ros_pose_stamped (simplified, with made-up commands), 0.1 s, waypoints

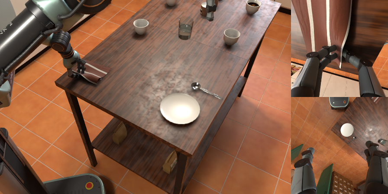R 622 -14 592, 0 0 -100, 0 100 0, 126, tips 0 -75 146, 12 74 147, -12 74 147. L 229 400 20, 14 16 -98, -64 -74 -21, 9, tips 0 13 146, 12 -15 148, -12 -12 148. Camera 357 -608 951, 13 64 -76, 98 -21 -1
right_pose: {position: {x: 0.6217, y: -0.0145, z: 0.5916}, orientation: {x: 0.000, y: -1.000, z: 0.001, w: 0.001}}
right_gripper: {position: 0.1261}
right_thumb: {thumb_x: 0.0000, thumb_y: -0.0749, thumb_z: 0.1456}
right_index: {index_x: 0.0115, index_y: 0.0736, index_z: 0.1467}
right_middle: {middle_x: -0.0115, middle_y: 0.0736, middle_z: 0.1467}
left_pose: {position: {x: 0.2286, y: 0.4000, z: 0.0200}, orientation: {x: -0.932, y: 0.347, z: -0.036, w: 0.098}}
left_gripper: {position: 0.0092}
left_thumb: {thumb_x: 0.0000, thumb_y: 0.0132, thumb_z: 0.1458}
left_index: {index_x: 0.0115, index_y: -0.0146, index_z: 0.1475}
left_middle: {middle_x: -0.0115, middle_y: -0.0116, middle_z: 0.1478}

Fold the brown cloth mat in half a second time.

right_pose: {position: {x: 0.6222, y: -0.0137, z: 0.5917}, orientation: {x: 0.000, y: -1.000, z: 0.001, w: 0.001}}
left_pose: {position: {x: 0.2258, y: 0.3976, z: 0.0178}, orientation: {x: -0.932, y: 0.347, z: -0.037, w: 0.101}}
left_gripper: {position: 0.0000}
left_thumb: {thumb_x: 0.0000, thumb_y: 0.0072, thumb_z: 0.1458}
left_index: {index_x: 0.0115, index_y: -0.0106, index_z: 0.1465}
left_middle: {middle_x: -0.0115, middle_y: -0.0086, middle_z: 0.1469}
